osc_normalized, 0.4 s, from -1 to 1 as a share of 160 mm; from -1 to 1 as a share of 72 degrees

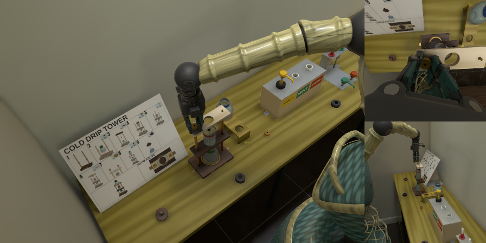R 594 178 1069, 0 0 -100, -11 -99 0, 22. Camera -28 366 1885, 62 -14 -77, -35 -93 -10

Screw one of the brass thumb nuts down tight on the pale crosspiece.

[0.000, 0.000, 0.006, -0.001, -0.004, -0.655, 0.78]
